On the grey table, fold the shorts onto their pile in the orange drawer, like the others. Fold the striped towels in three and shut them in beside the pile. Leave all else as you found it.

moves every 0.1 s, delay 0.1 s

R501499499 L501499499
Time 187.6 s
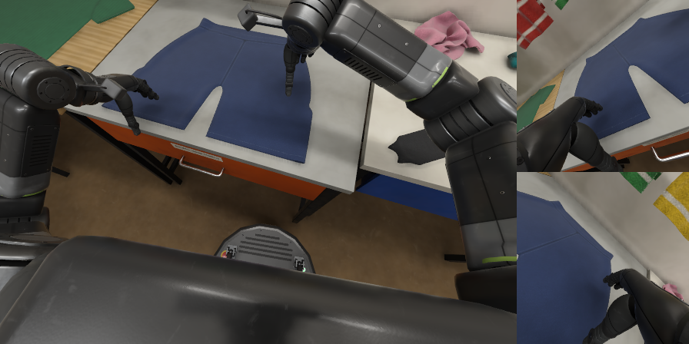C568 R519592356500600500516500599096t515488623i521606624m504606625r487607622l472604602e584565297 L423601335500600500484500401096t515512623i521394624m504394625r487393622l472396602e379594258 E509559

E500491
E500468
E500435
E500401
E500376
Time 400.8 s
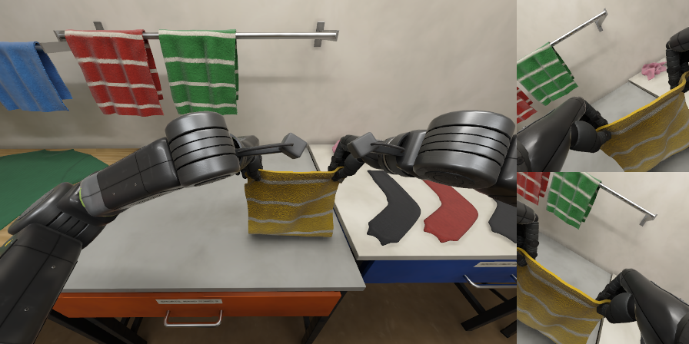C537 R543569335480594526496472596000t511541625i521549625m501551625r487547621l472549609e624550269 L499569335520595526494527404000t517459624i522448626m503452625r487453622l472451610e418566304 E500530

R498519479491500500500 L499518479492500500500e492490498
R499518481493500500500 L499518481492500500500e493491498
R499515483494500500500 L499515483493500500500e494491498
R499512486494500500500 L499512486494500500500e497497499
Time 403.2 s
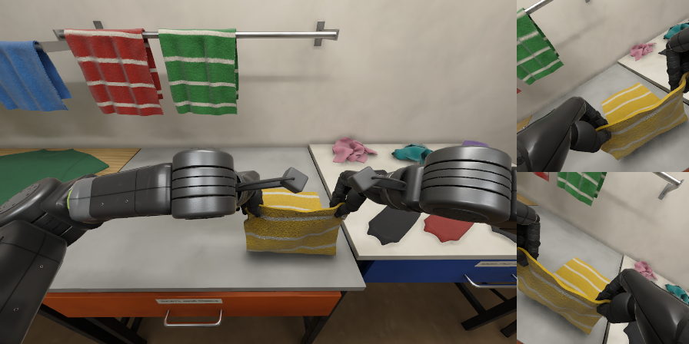C537 R543582322480598509496490599000t511541625i521549625m501551625r487547621l472549609e627553265 L499582322520598509495510401000t517459624i522448626m503452625r487453622l472451610e414563303 E500530

R500507494498500500500 L500507495498500500500
R500511492498500500500 L500511493498500500500
R500515491497500500500 L500515492497500500500
R500517490496500500500 L499517492496500500500
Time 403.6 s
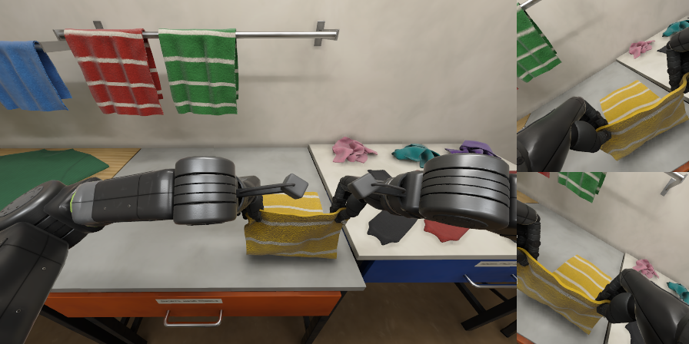C537 R543585320480598507496492600000t511541625i521549625m501551625r487547621l472549609e627554264 L500585320520598507494508400000t517459624i522448626m503452625r487453622l472451610e414564303 E500530

R500518491496500499500 L500519492496500500500
R500520492496500499500 L500520493496500500500
R500521493496500500500 L501521495495500500500
R501521495495500500500 L500521498495500500500
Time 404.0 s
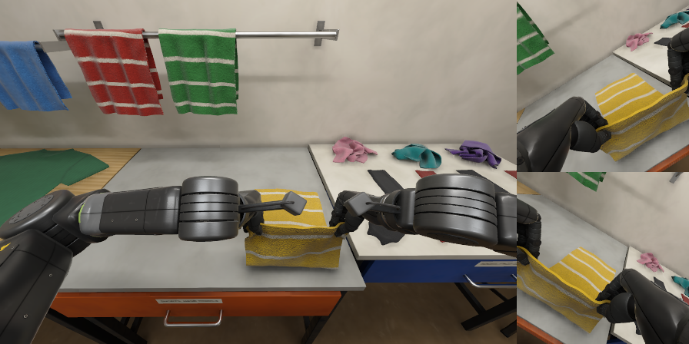C537 R544593316480598501496498600000t511541625i521549625m501551625r487547621l472549609e628557263 L500593317519598501494502400000t517458624i522448626m503452625r487453622l472451610e414570302 E500530

R501519499495500500500 L500520501495500500500
R501518502495500500500 L500518504495500500500
R500518505495500500500 L501517507495500499500
R501516508495500500500e497502505 L501517509495500499500
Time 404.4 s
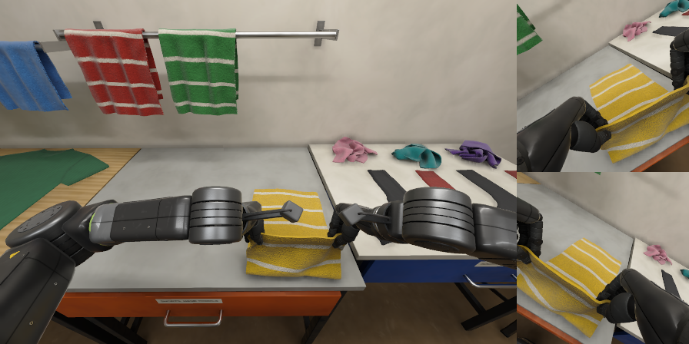C537 R544602316480598494496505600000t511541625i521549625m501551625r487547621l472549609e628560263 L500602318519598494494495400000t517458624i522448626m503452625r487453622l472451610e413575301 E500530

R501515510495500500500 L500516512495500500500
R501514511495500500500 L500514513495500500500e500503499
R501514512494500500500 L501514514495500500500
R501513513495500500500 L500513516495500500500
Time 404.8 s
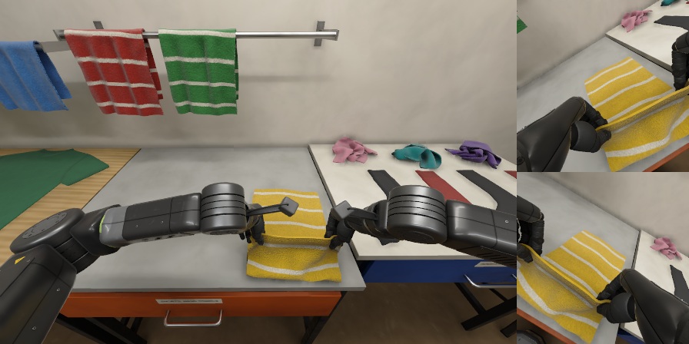C537 R545609320480597487496513599000t511541625i521549625m501551625r487547621l472549609e627561265 L501609322519597486494487401000t517458624i522448626m503452625r487453622l472451610e413578300 E500530

R500512514495500500500 L500513516494500500500
R500512514495500500500 L500512516494500500500
R501511514495500500500 L500511515495500499500
R501511513495500500500 L500511514495499499500
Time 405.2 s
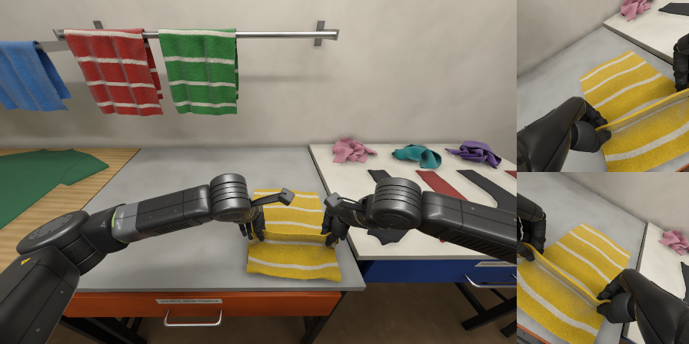C537 R546615325480596479496521598000t511541625i521549625m501551625r487547621l472549609e624563269 L502615329519596478494479402000t517458624i522448626m503453625r487453622l472451610e414580300 E500530

R500510512495500499500 L500510514495499500500
R500509511495500499500 L500509513495500500500
R500508510495500500500 L500508512496500500500
R500507509496500500500 L500507510496500500500
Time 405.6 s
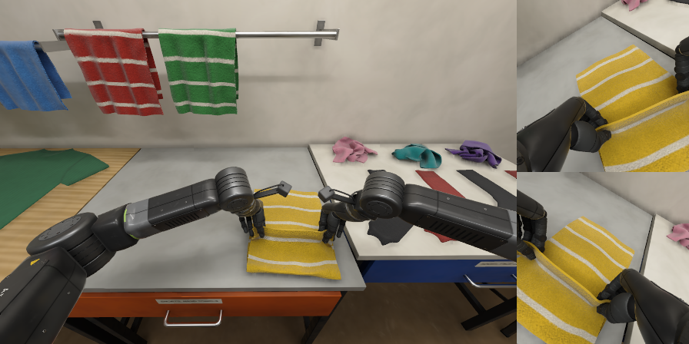C537 R546619330480594472496528596000t511541625i521549625m501551625r487547621l472549609e621565274 L502619335519594471494471404000t517458624i522448626m503453625r487453622l472451610e417582300 E500530

R500505507497500500500 L499506508497500500500
R500504506498500500500 L499504506498500500500
R500503504498500500500 L499502504498500500500
R500501502 L499501503
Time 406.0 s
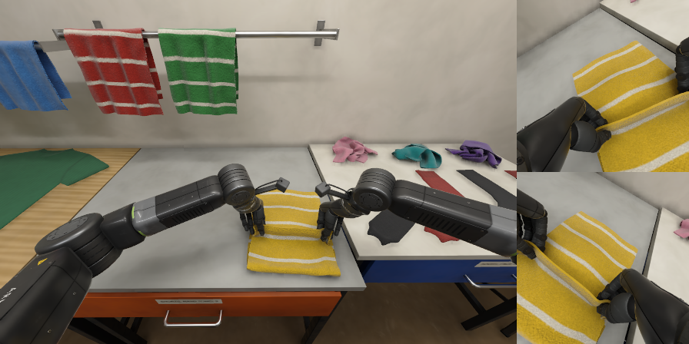C537 R547623334480592466496533594000t511541625i521549625m501551625r487547621l472549609e619566277 L502623339519592466494466406000t517458624i522448626m503452625r487453622l472451610e419582301 E500530

hold
R499499500
L499499499
hold
hold
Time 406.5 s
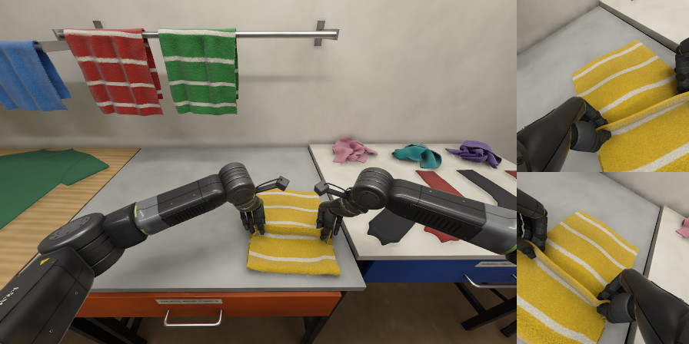C537 R547623335480592466496534594000t511541625i521549625m501551625r487547621l472549609e619566277 L503623339519592465494466406000t517458624i522448626m503452625r487453622l472451610e419583301 E500530

Rt508536481i498482491m503492495r500503501l499503501 Lt502468483i497522490m501507496r500497500l499497500
Rt505511494i500505500m502506499r499513502l497514503 Lt499492496i499501499m500490501r499485502l497488502
R499498500t504479501i500527502m500525501r499530502l498528502 L499498500t498523501i500476501m500475501r498469501l498469501
Rt503467500i500532500m501526500r500531501l500529500 L499498501501500500500t498533501i499471499m500468501r499470500l501468499
R499497501501500500500t503464501i499527499m502521500r501520499 L500497501t499534500i499473498m502476499r502482498
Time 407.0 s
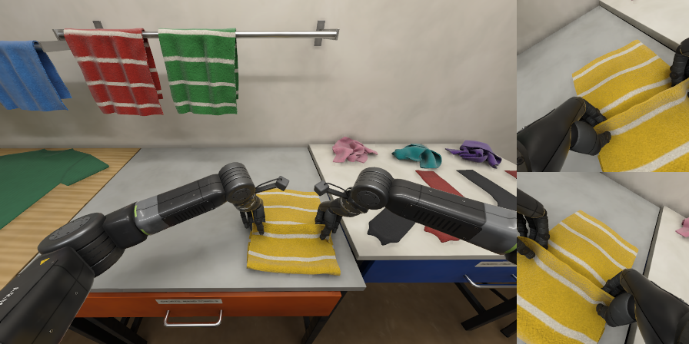C537 R547623335480592466496534594017t514534624i521565627m502567626r486568624l469569612e618566277 L502623340519592465494466406016t516467624i522435627m503436626r486432623l469429612e419583301 E500530

R499498501t501482499m502514499r501512498l502511498 L500498501501500499500t499517499i499487498m501484499r502486498l502490498
R499499502501500500500t500495499i500504499m502510499r501511498l502506498 L499499502t500505499i500496499m501489499r502488498l501496499
R499498502501500500500m501508500r500510498 L499499502501500500500m500491500r501490499
R500498502501500500500m501506500r500508499l501502499 L499498502
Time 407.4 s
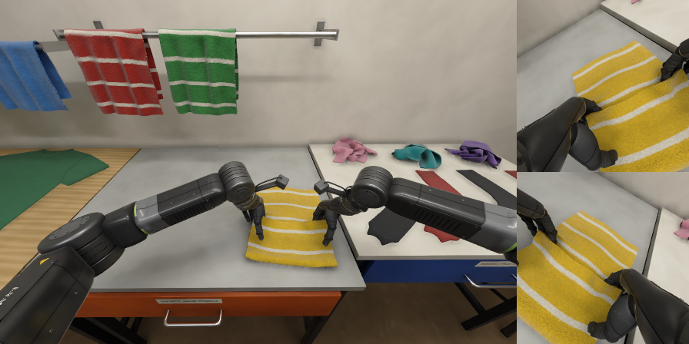C537 R547622336480592467496533594061t515509624i521584625m504585625r488584621l472585610e618566277 L503622341520592467494467406061t515491624i521416625m504416625r488414621l472414609e419582301 E500530

R500497502501500500500 L499498502501500500500
R499497503502500500500m500501500r500502500 L499497503502500500500r499499500
R499496503502500500500r499500500e499496501 L499496503502500500500r499501501
R499495503502500500500m499497500r499497501 L499495503502500500500m500500501r499503501
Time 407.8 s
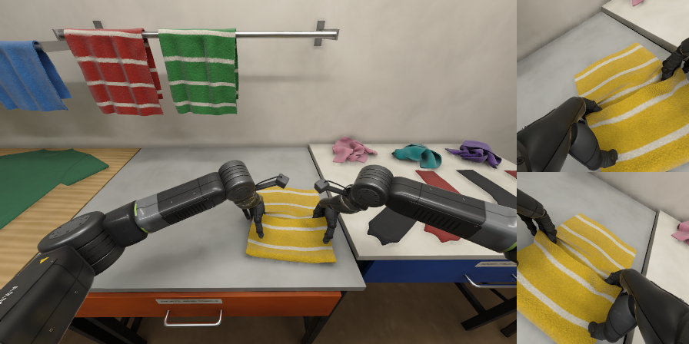C537 R547622337480593469496531595063t515509624i521584625m505589625r488590620l473587609e618566277 L502622342519593469494469405062t515491624i521416625m504412625r488410620l472413609e420582301 E500530

R499494504502500500500m499496500r500496501 L499495504502500500500m500503500r499504501
R499494505503500500500r500496501 L499495505503500500500m500504500r500504500
R499494506503500500500 L500494506503500499500
R499494506503499500500 L500494506503500500500r500501500
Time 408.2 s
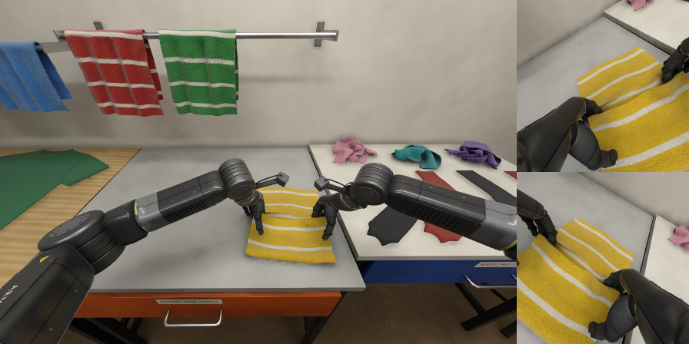C537 R547620340480594472496528596061t515509624i521584625m504585625r488586621l473587609e618565278 L502620345519594472494472404061t515491624i521416625m504414625r488415621l472413609e420581302 E500530

R499494507503499499500 L499494507503501500500m500501500
R499493510504499499500 L500493510504501501500
R499492513504499499500 L500492513504501501500
R500491517505499499500 L501491517505501501500e505491504
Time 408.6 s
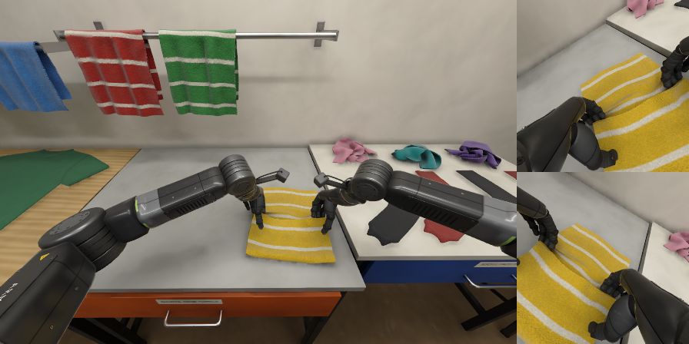C537 R547618344481595476495523597061t515509624i521584625m504585625r487585622l473587609e617565279 L503618349518595476494477403061t515491624i521416625m504415625r487415621l472413609e421580302 E500530

R500490521506499499500 L501490521506501500500
R500490523506499499500 L501490523506501500500
R501490524506499499500 L501491524506501501500
R500492523506499499500 L502493523506501501500
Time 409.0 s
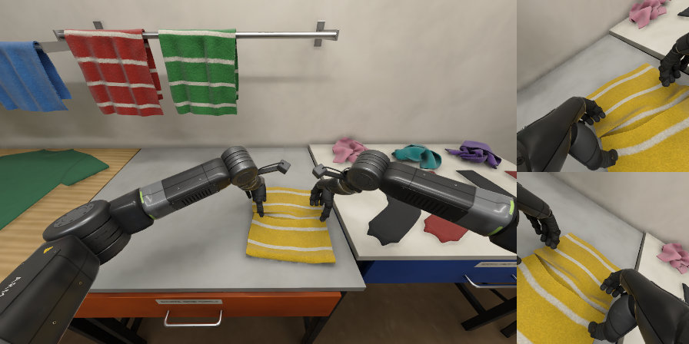C537 R547615353483597483493516599061t515509624i521584625m504585625r487585622l473587609e615564281 L503614358517597483492484402061t515491624i521416625m504416625r487415621l472413609e423577304 E500530

R501494522505499499500e492497508 L501495522505501501500
R500497521505499499500 L501497520505501500500
R500498519505499499500 L501498519505501500500
R500500517504499499500 L501500518504501501500
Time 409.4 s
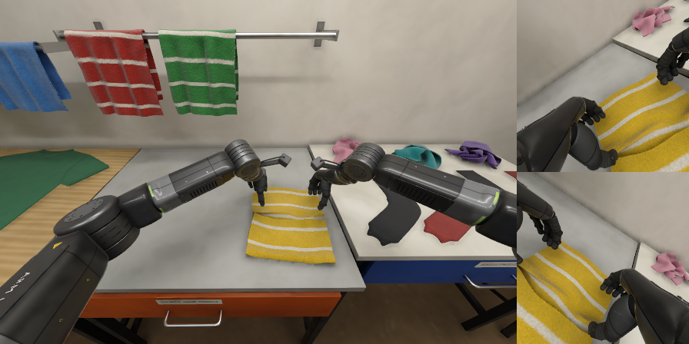C537 R548613363484598490492509599061t515509624i521584625m504585625r487585622l473587609e612563285 L504613368516598490491491401061t515491624i521416625m504416625r487415621l472413609e427575305 E500530

R500500517503499500500 L501499518504501501500
R500501517503499500500 L500501517503501501500
R499501517504499499500 L500502516503501501500
R500502516 L501503516503501500500
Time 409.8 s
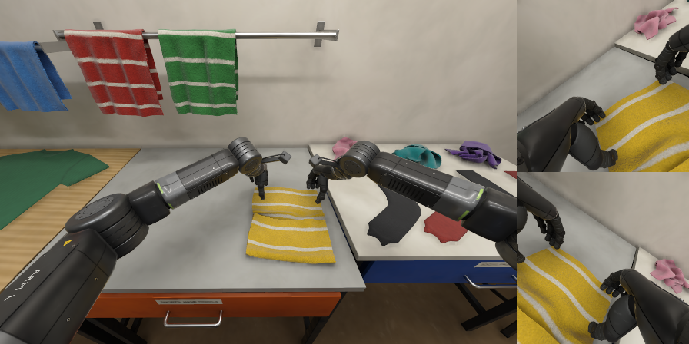C537 R548614371485599494490504599061t515509624i521584625m504585625r487585622l473587609e609564287 L505614376514599494489495401061t515491624i521416625m504416625r487415621l472413609e432574306 E500530

R500503515503499499500 L501503516503501500500
R500505515503499499500 L501505515503501501500
R500506514503499499500 L500505514503500501500
R500504508 L500503508
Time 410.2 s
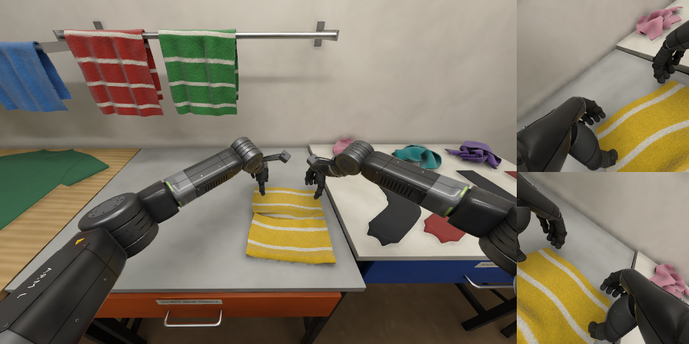C537 R549616378486599498489501599061t515509624i521584625m504585625r487585622l473587609e605566290 L506616383513599497487499401061t515491624i521416625m504416625r487415621l472413609e437574306 E500530

L499501502501500500500
R498498499
hold
hold
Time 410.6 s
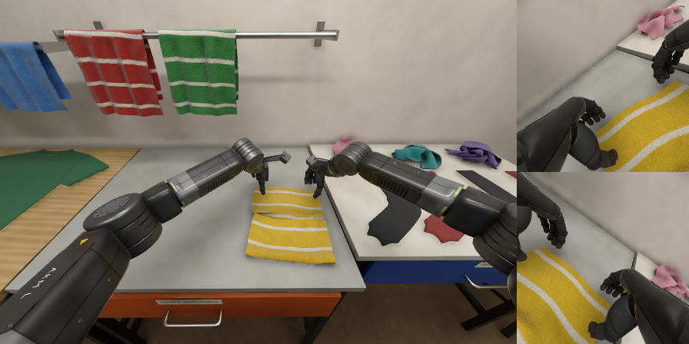C537 R549617380487599499488500599061t515509624i521584625m504585625r487585622l473587609e604567291 L506617385513599499488500401061t515491624i521416625m504416625r487415621l472413609e438575306 E500530

R500501505t500506500i500495500m500495500r500495500l500495500 L498502504t500494500i500505500m500505500r500505500l500506500
R500504510 L498505508
R500507510t500506500i500495500r500495500l500495500 L498506508t500494500i500505500m500505500r500505500l500506500
R500508508t500500501i500499500r500496500l500497500 L498507507t499500500i500501500m499500500r500504500
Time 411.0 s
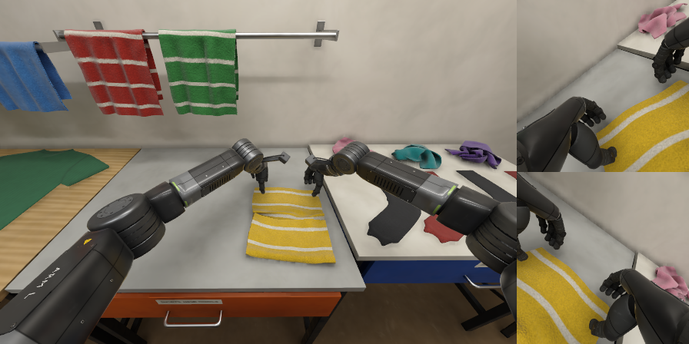C537 R549618383487599499488500599052t515514624i521580625m504580625r487581622l473582609e602567292 L506619387513599498487500401051t516486624i521420625m504420625r487419621l472419609e440575307 E500530

R499508505t501510500i500495500m500498500e493501505 L498507504t500490500i500505500m500503500
R499508502t500501500i500498500 L499508502t500499500i500502500m500502500
R499508500t500508499i500495500m500498500 L499509500t500491499i500505499m500503499e504501500
R499510499t500498500i500501500 L499510499t500502500i500499500m500501500e503502500
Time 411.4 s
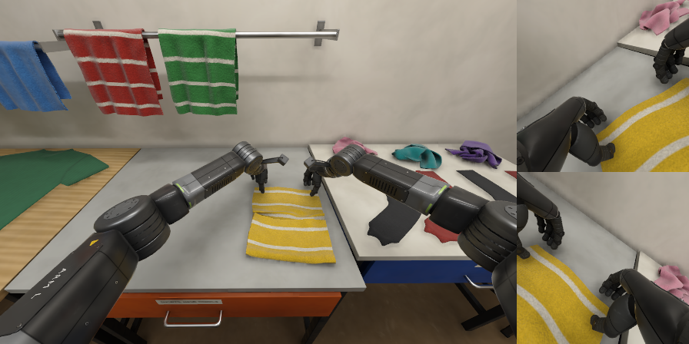C537 R549622385487599498488500599044t515518624i521576625m504578625r487578622l473580609e600568293 L505622389513599498487500401043t515481624i521424625m504423625r487422622l472421609e442576306 E500530

R499509499t500498500i500501500 L499509499i500499500
R499508499 L499508499t500504501
L499503499
hold
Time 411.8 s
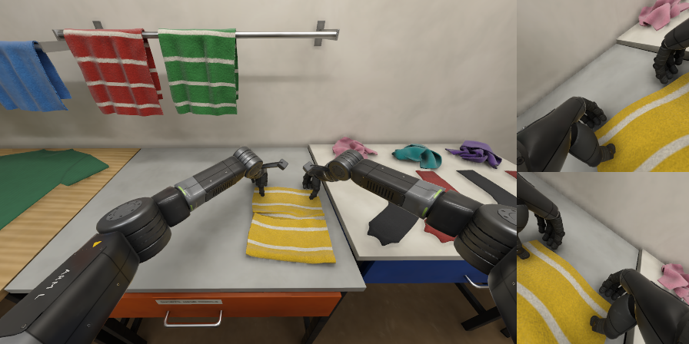C537 R549626385487599499488500599045t515517624i521577625m504578625r487578622l473579609e599570293 L505626389513599499488500401044t515482624i521423625m504423625r487422622l472421609e443577306 E500530

Lt500502500
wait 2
R500500498t500504500i500495500m500496500r500495500l500495500 L499501498t500496500i500504500m500505500r500505500l500506500
R500501497 L499501496
R500501496m500496500r500495500l500495500 L498501496i500504500m500505500r500505500l500506500
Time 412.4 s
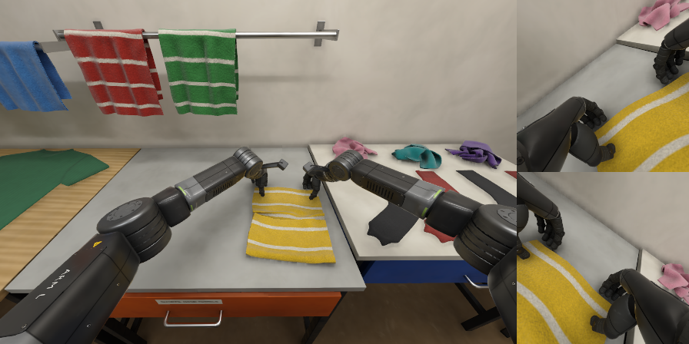C537 R549626385487599498488500599041t515519624i521574625m504576625r487575622l473577609e599570294 L506626389513599499488500401040t515481624i521425625m504426625r487425622l472424609e443577306 E500530

R499501496t500503500i500496500m500496500r500495500l500495500 L498502496t500496500i500504500m500505500r500505500l500505500
R499501497t500503500i500496500m500496500r500495500l500495500 Li500504500m500505500r500505500l500505500
R500501496t500503500i500496500m500496500r500495500l500495500 L499501496t500497500i500504500m500505500r500505500l500505500
R500501496i500496500m500496500r500495500l500495500 L499501496t500497500i500504500m500505500r500505500l500505500
